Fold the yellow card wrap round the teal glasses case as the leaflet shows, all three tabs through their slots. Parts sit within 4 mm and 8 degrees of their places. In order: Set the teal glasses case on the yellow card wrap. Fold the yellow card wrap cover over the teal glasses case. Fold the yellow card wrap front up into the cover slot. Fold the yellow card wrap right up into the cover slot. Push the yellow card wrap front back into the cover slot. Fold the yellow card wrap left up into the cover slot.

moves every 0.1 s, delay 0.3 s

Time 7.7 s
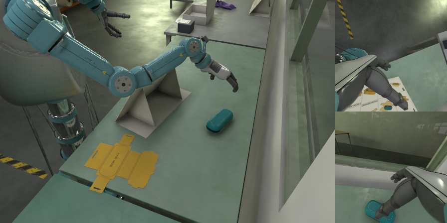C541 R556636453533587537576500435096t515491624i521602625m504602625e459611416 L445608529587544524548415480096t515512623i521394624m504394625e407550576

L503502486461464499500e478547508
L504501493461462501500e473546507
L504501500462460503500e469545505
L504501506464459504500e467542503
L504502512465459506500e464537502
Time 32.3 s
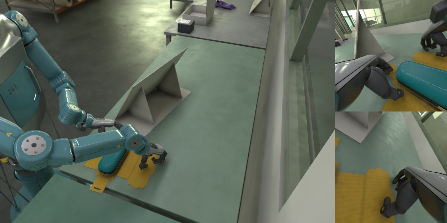C541 R484698394493599485585514551029t516517607i516577608m507544574e406629355 L442694423537588469426507433062t518490625i521412626m505413625e372661485

R494502501e499499493
Ri500499500
Lt498505500
Ri500497500
hold
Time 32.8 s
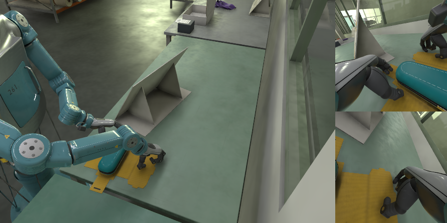C541 R482699394494599485585513551030t516517607i516579608m507544574e406629352 L442694423537588469426507433062t517490625i521412626m504412625e372661485

Ri501496500
R497500502
R497496502i501495500
R497492502i501494499
R497489502
R495487503i501493498
R493485503
R491483504i501492497
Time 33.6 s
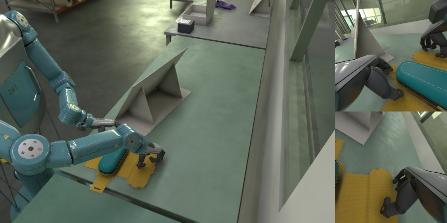C541 R481697394493599485585513551030t516517607i515580609m507544574e406628351 L442694423536588468426507433062t517490625i521412626m504413624e372661485

R488483505
R484485506i502492497
R482486506i501493498
R481488506
R481490505i500496500
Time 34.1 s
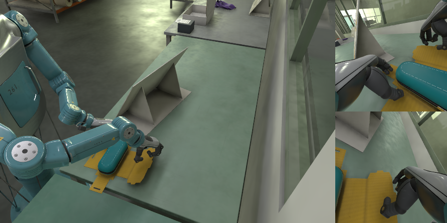C541 R479688395494599485585513551029t516517607i516578607m507544574e405626347 L442694423536588468426507433063t517490625i521412626m504413624e372661485

R483493504i500498501
R487496503i500500501
R493499502i500501501
Ri500502501
Ri500502501
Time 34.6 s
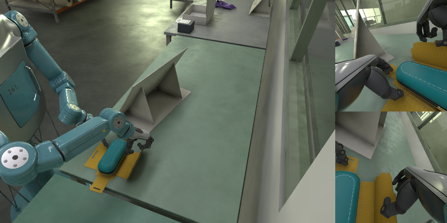C541 R470681398493599485585513551026t516517607i517572606m507544574e403625341 L442694423536588468426507433063t517490625i521412626m504413624e372661485

R500501500i500503501
Ri499503501
R501498500
R502495499
R504492497i500501501e502492498
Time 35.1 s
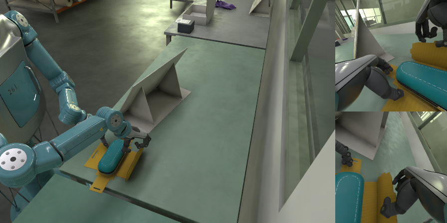C541 R468681399493599485585514551028t516517607i517575607m507544574e402625340 L442694423536588468426507433063t517490625i521412626m504413624e372661485

R506491494
R506493489
R505497485i500499499
R504502477
R504506467
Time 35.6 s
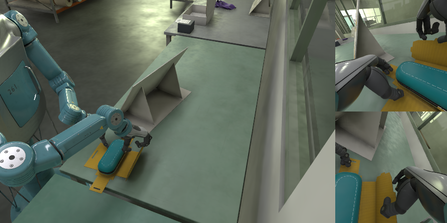C541 R469678398493599485585514551029t516517607i516578609m507544574e403622339 L442694423536588468426507433063t517490625i521412626m504413624e372661485

R505509461
R506511462
R507514467500499500500t499495506i499505506
R509515471500497500500t499490513i499511515
R508512477500493500500t499489516i499512516
